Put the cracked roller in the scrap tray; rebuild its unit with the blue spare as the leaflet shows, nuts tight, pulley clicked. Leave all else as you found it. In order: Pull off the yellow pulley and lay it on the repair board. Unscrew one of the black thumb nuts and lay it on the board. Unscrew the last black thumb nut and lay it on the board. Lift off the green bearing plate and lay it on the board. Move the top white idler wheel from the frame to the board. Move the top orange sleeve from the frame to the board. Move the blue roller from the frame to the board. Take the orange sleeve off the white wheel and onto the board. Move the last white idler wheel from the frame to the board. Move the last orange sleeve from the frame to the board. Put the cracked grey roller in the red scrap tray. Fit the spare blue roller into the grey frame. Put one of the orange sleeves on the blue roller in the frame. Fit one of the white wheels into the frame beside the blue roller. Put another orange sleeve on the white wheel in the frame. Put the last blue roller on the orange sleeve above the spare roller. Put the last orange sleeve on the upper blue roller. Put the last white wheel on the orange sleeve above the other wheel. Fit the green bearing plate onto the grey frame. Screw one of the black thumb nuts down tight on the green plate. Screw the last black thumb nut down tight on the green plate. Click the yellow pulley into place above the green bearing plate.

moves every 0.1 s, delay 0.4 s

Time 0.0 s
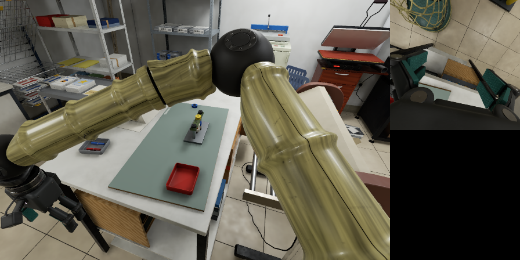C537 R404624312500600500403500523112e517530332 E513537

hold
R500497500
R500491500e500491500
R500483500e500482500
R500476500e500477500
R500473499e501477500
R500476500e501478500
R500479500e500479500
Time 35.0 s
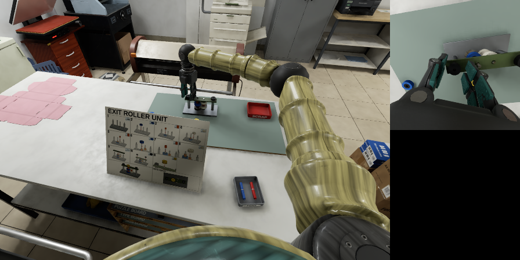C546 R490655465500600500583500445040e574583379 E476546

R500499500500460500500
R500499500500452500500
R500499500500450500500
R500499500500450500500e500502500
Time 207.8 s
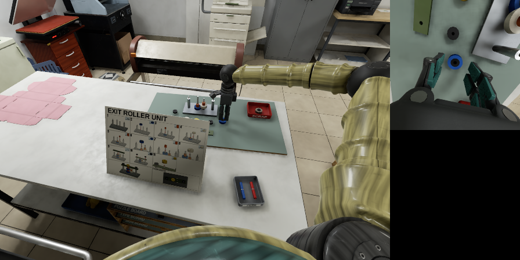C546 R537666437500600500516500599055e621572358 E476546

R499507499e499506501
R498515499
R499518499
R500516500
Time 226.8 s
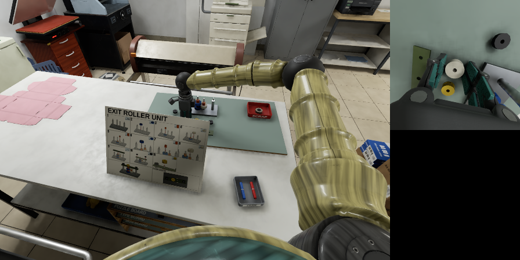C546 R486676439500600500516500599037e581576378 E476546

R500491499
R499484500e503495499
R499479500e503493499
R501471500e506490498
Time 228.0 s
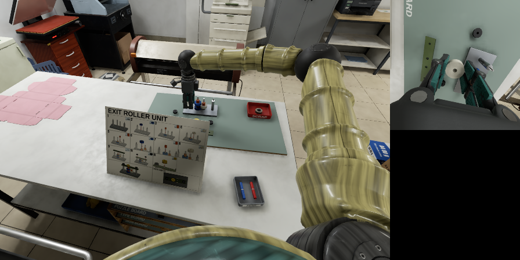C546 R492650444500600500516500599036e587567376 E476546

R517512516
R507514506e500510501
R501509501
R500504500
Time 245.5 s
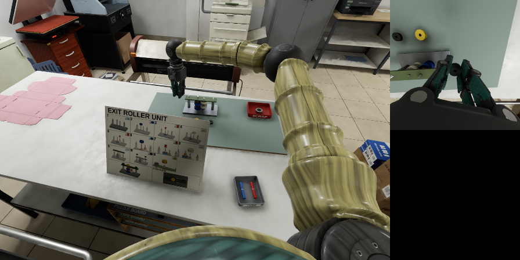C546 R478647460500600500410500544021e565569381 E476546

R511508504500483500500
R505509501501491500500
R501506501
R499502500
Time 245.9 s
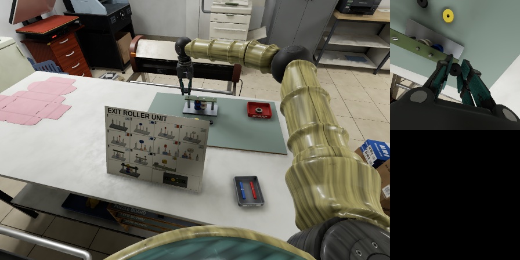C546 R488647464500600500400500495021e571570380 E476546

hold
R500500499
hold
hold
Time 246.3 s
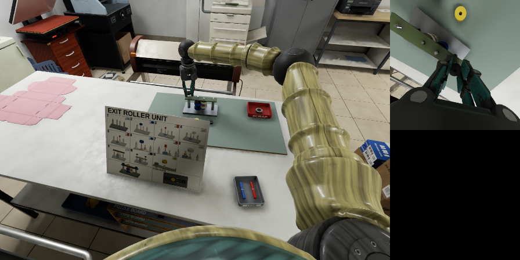C546 R490650465500600500401500483021e573572380 E476546

hold
R499502499
R499505498
R499505498e501506500
R500504499
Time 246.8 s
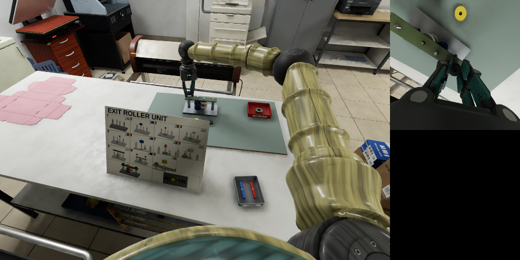C546 R490650465500600500401500483021e573572380 E476546

R500504500
R500503500
R499502499
hold
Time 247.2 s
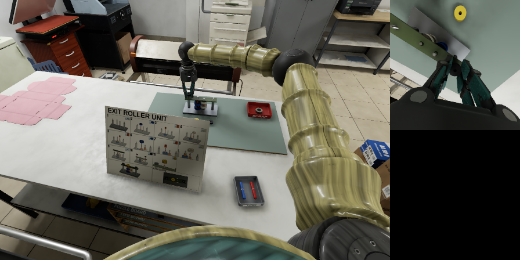C546 R490652465500600501401500483021e573573380 E476546

hold
hold
R500501499
R500503499500503500500
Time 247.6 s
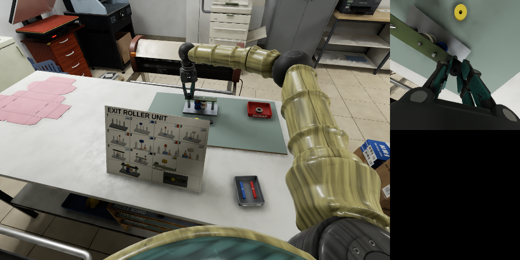C546 R490653465500600500401500483021e573574380 E476546

R500502499499521500500
R500501499500540500500
R500501499500549500500
R500501499499550500500
R500501499500550500500
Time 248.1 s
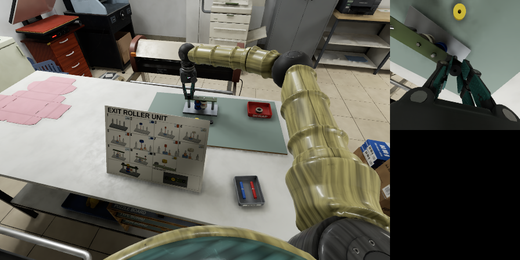C546 R490654465500600500401500489021e573574380 E476546

R500501499500551500500
R500502499499551500500e498501501
R500502499500550500500
R500502499500550500500
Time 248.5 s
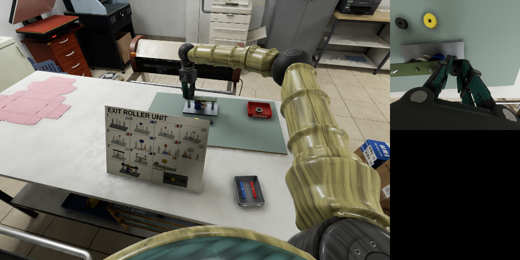C546 R490654465500600500418500558021e572572380 E476546

R500502499500551500500
R500502499500551500500
R500502499500550500500
R500502499500550500500
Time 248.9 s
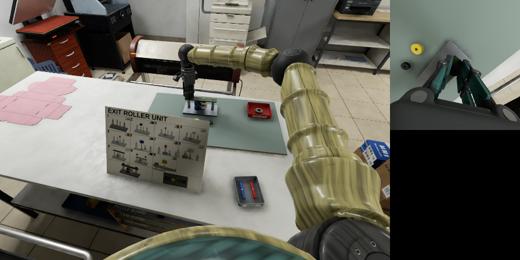C546 R490654465500600500481500598021e572572380 E476546

R500502499500551500500
R500502499500551500500e500500500
R500502499500551500500
R501502499500550500500
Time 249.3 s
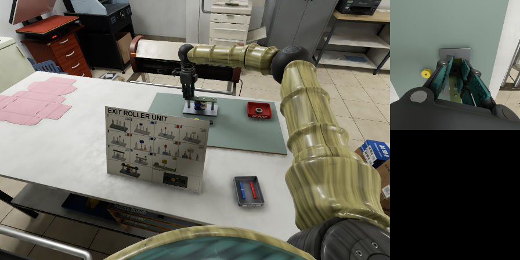C546 R490654465500600500554500584021e571570380 E476546

R501502499500550500500
R500502499500551500500
R500502499500551500500
R500502499500551500500
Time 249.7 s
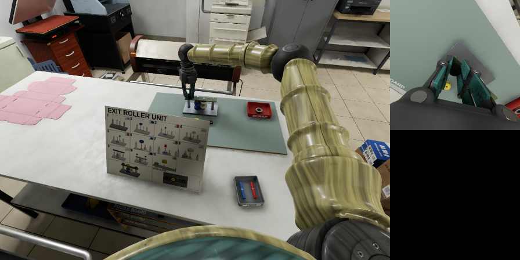C546 R490654465500600500597500523021e571569380 E476546

R500502499500550500500
R500502499500550500500e500499500
R501502499500551500500
R501502499500551500500
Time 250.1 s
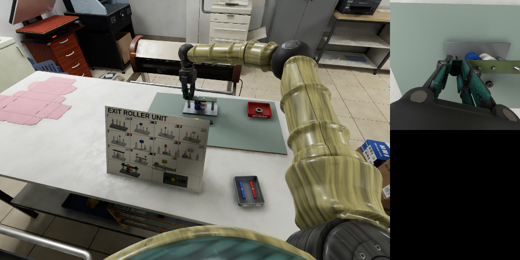C546 R490654465500600500586500450021e570567380 E476546

R501502499500550500500
R500502499500550500500
R500502499500536500500
R500502499500515500500
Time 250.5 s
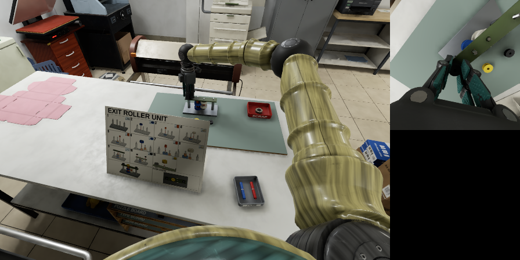C546 R490654465500600500528500404021e569565380 E476546

hold
hold
R501502499500500500514
hold
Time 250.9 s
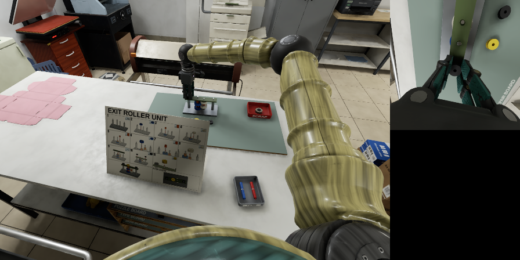C546 R490654465500600500469500405021e568563380 E476546

hold
hold
R499499499500494500500
R499499499500474500500
R499499500500456500500
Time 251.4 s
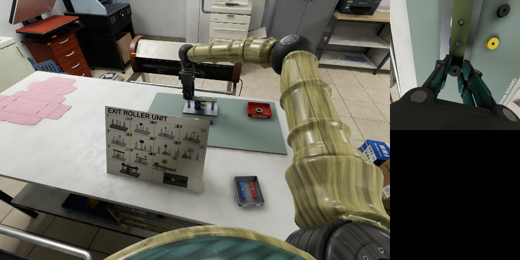C546 R490655465500600500468500405033e568563380 E476546

R500499500500449500500
R500500500500449500500
R499500499500449500500
R499500499500448500500e503508500
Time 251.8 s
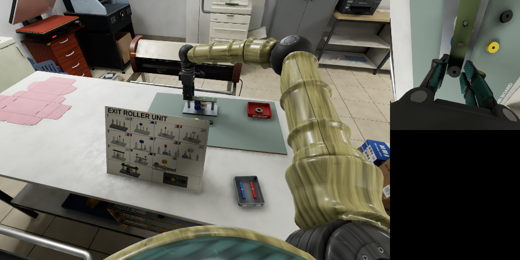C546 R490655465500600500485500401035e569563380 E476546

R500499499500448500500
R500499500501449500500
R499500500501449500500
R499500499500448500500
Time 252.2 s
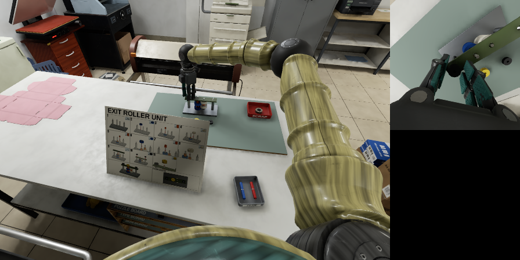C546 R490655465500600500558500419035e569565380 E476546

R500499499500448500500
R500499500500449500500
R500499500500449500500
R499499499500449500500
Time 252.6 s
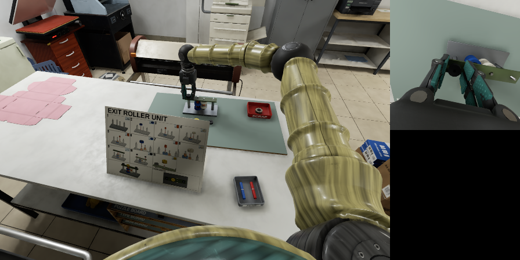C546 R490655465500600500599500484035e570568380 E476546

R499499499500448500500e502506500
R500499499500448500500
R500500500500449500500
R499500500500449500500
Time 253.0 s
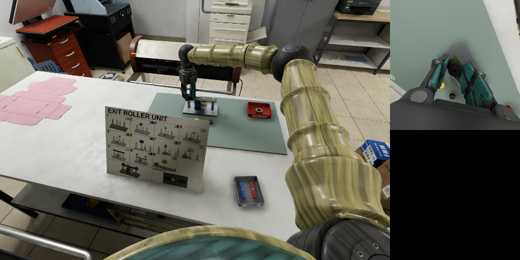C546 R490655465500600500581500558035e571569380 E476546

R499500499500448500500
R499499499500448500500
R499499499500449500500
R500499500500449500500
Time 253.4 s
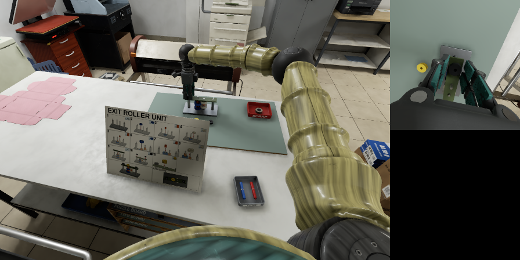C546 R490654465500600500516500599035e572571380 E476546

R500499500500448500500
R499499500500448500500e502506499
R499500499500449500500
R500500499500449500500
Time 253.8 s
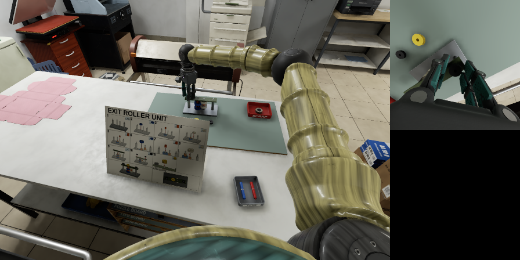C546 R490654465500600500442500581035e572572380 E476546

R500499500501448500500
R499499500501455500500
R499499499500475500500
R499499499500492500500
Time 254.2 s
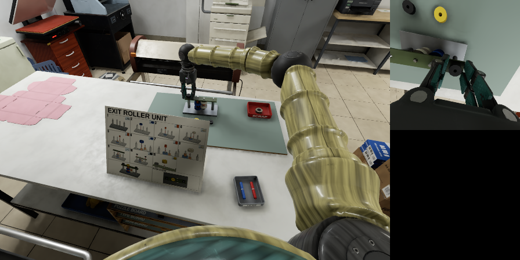C546 R490655465500600500401500516035e572574380 E476546

hold
hold
R500499499500501499465
hold
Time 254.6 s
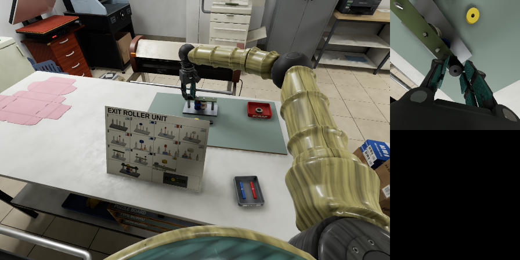C546 R490654465500600500410500456035e572575380 E476546

R499500500500500500500
hold
hold
hold
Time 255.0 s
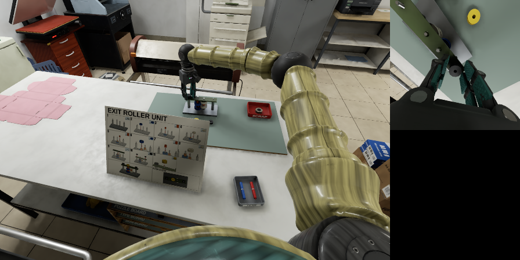C546 R490654465500600500410500456032e572574380 E476546

R500500500500506500500
R500500499500526500500
R500500499500544500500
R500500500500551500500
R500500500500552500500e500501500
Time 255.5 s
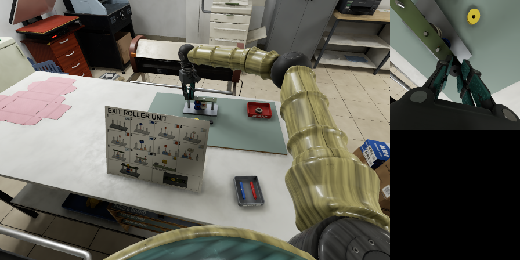C546 R490654465500600500410500456021e572575380 E476546

R500500500500552500500
R500500500500552500500
R500500499500551500500
R500500499500551500500
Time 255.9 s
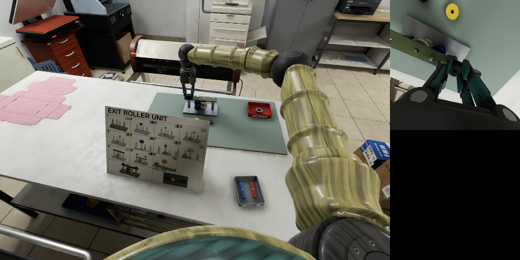C546 R490654465500600500400500510021e572573380 E476546

R500500499500552500500
R501500499500552500500
R501500499500552500500
R501500499500552499500
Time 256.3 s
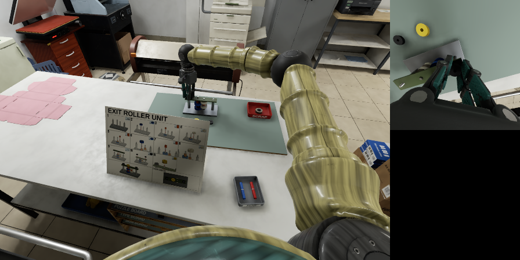C546 R490655465500600500437500577021e572573380 E476546

R501500499500552499500e499499500
R500500499500552500500
R501500499500551500500
R501500499500551499500
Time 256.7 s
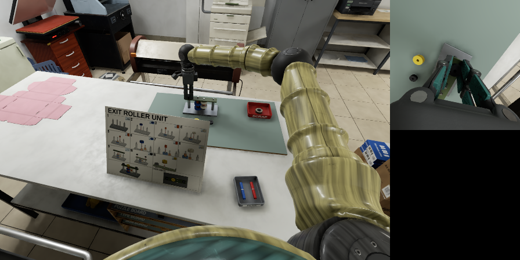C546 R490655465500600500510500599021e572571380 E476546

R501500499500552500500
R500500499500552500500
R501500499500552499500
R500501498500552500500e500497500
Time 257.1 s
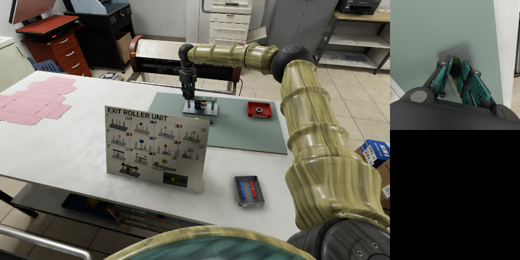C546 R490654465500600500578500563021e571570380 E476546

R500501498500552500500
R500501499499551499500
R500501499499551500500
R500501499500552500500
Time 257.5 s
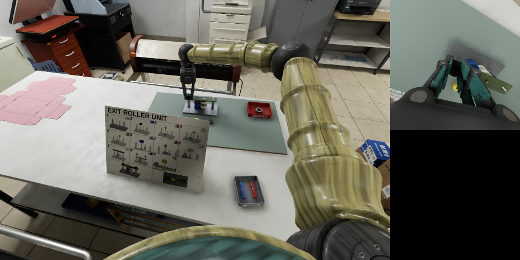C546 R490654465500600500599500489021e570567380 E476546

R500501499500552499500e498498500
R500501499500552500500
R500501499500552500500
R500501499500545500500
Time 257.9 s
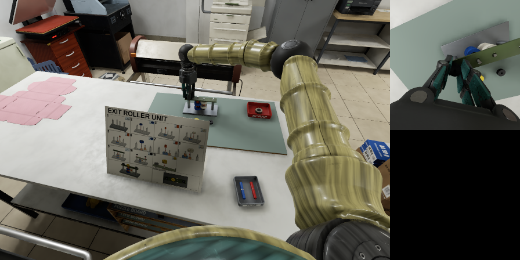C546 R490655465500600500563500422021e570566380 E476546

R500501499500525500500
hold
hold
R500501499499500500514
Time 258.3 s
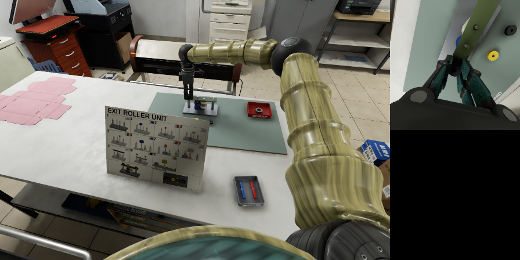C546 R490654465500600500489500401021e569564380 E476546

hold
hold
hold
R499499499501499500500
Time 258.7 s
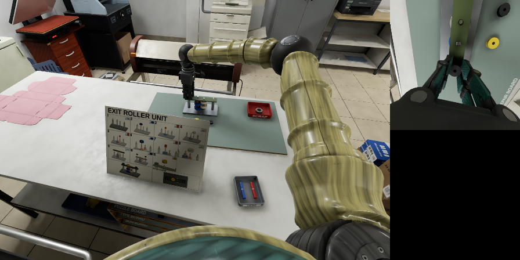C546 R490654465500600501467500406021e569563380 E476546

R499499499501484500500
R500499500500463500500
R500499500500452499500
R499500500500449500500
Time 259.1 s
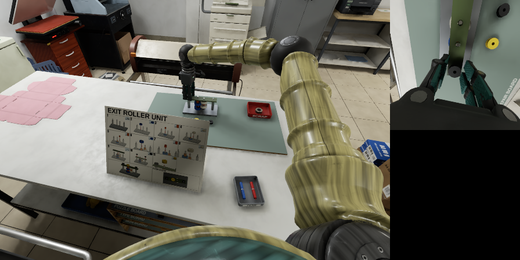C546 R490655465500600500467500406035e568563380 E476546

R499499499500448500500
R500499499500448500500
R500499499500449500500
R499500500500449500500
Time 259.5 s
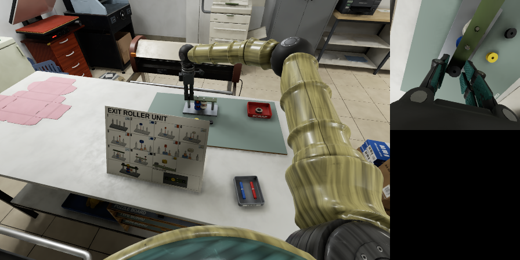C546 R490655465500600500512500401035e569564380 E476546

R499499500500448500500
R499499499500448500500e503507500
R500499499500449500500
R501500499500449500500
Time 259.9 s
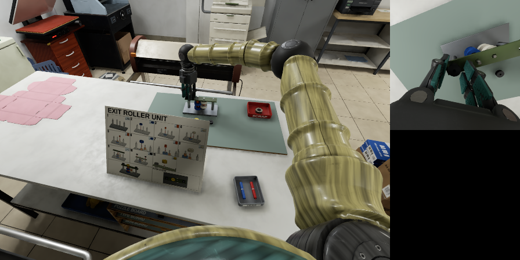C546 R490655465500600500579500439035e570566380 E476546

R500499500500449500500
R499500500500448500500
R499500500500448500500
R499499499500449500500
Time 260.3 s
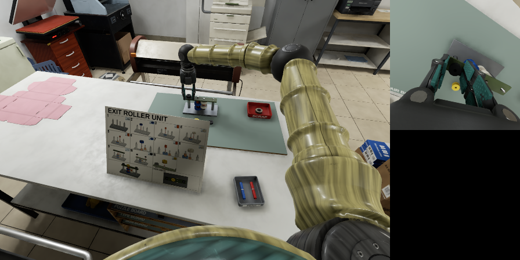C546 R490655465500600500599500513035e571569380 E476546

R500499499500449500500
R500500499500448500500
R499500499500448500500e502507500
R499499500500449500500
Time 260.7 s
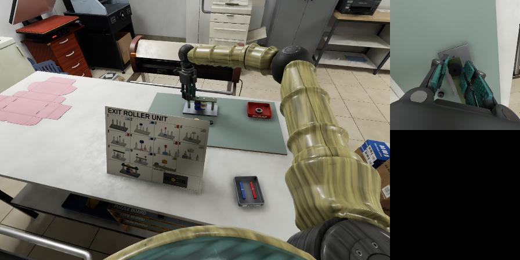C546 R490655465500600500561500579035e571570380 E476546

R500499500500449500500
R499499499500448500500
R499499499500448500500
R499499499500449500500
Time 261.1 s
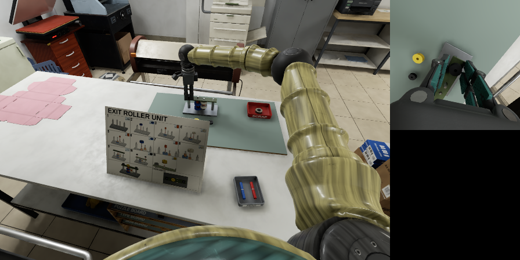C546 R490655465500600500487500599035e572572380 E476546

R500500500500449500500
R500500500500448500500
R500500500500448500500
R499499499500449500500e501506500
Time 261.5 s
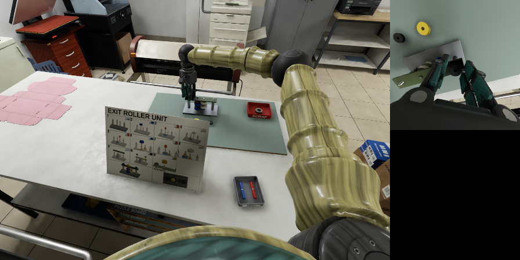C546 R490655465500600500421500561035e572573380 E476546

R499499499500464500500
hold
R500499500500497500500
hold
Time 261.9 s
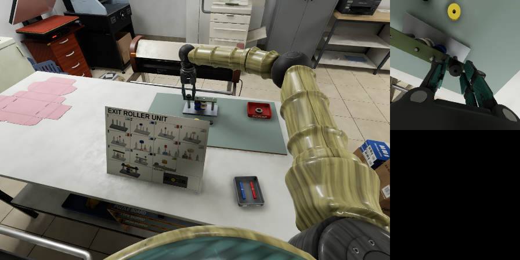C546 R490655465500600500401500487035e572574380 E476546

R499499499
hold
hold
R500500499500501500465
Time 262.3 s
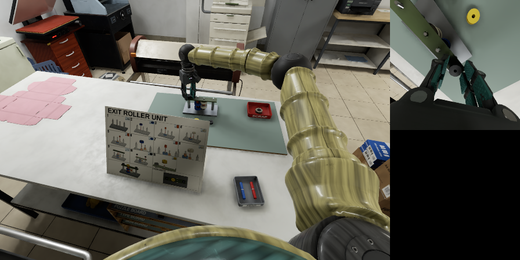C546 R490655465500600500410500456035e573576380 E476546

hold
hold
hold
R500499500500506500500
R500499500500526499500
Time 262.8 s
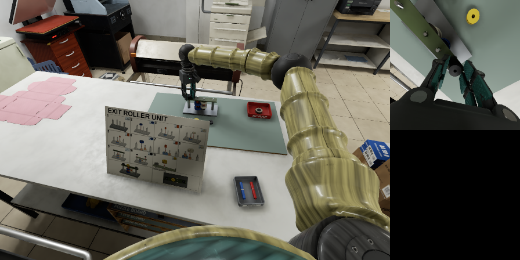C546 R490655465500600500410500457026e573576380 E476546

R500499500501544499500
R500499500501551500500
R500499500500551500500
R500500500500551499500
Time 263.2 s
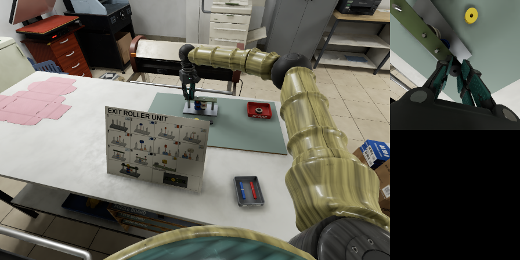C546 R490655465500600500406500465022e573575380 E476546

R500500500500552499500
R500500500500552500500
R500500500500552500500e500500500
R501500500500552499500
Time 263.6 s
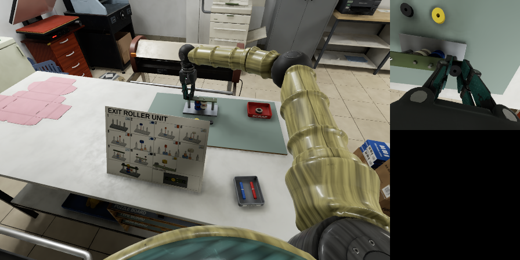C546 R490655465500600500408500539022e572574380 E476546

R501500499500551499500
R501500499500551500500
R501500499500552500500
R501500499500552500500
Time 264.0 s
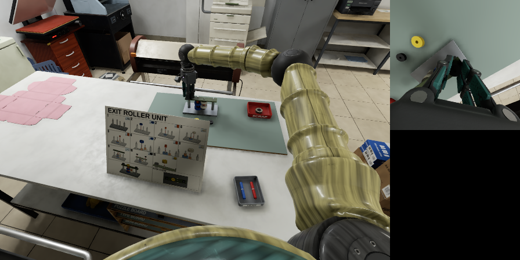C546 R490654465500600500463500593021e572572380 E476546

R501500499500552500500
R501500499500552500500
R501500499499551499500e498499500
R501500498499551500500
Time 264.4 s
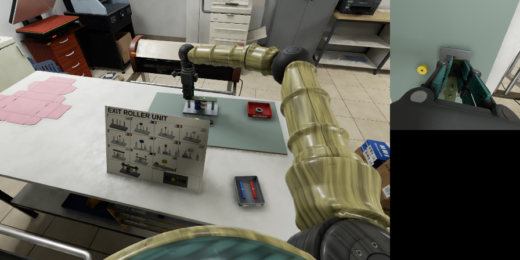C546 R490654465500600500539500592021e572571380 E476546

R501500498500552500500
R501500498500552500500
R500500498500552500500
R500500498500552500500
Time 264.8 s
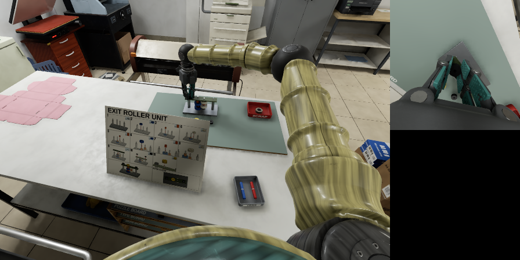C546 R490654465500600500593500538021e571569380 E476546

R500500498499551500500
R500500498499551500500e499498500
R500500498500552500500
R500500498500552500500
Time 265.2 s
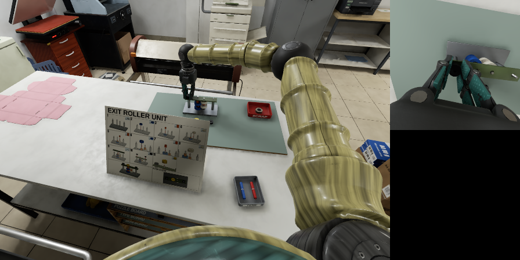C546 R490654465500600501592500460021e570567380 E476546

R500500498500551500500
R500500499500551500500
R500500499500545500500
R500500499500526500500
